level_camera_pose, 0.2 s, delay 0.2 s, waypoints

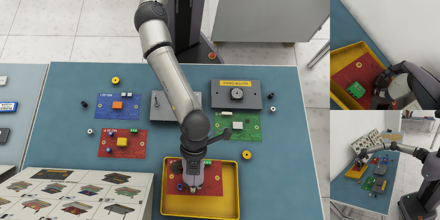R 53 691 64, 0 100 0, -6 0 -100, 23, tips 12 21 104, 20 56 106, 6 56 105, -9 36 47. Base. Camera 775, -4 93 36, 100 5 0
R513673266500600500494500400023t500500500i500500500m500500500r500500500 B500500500

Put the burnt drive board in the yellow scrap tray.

R513677266500600500495500400008t503521493i498489497m499490496
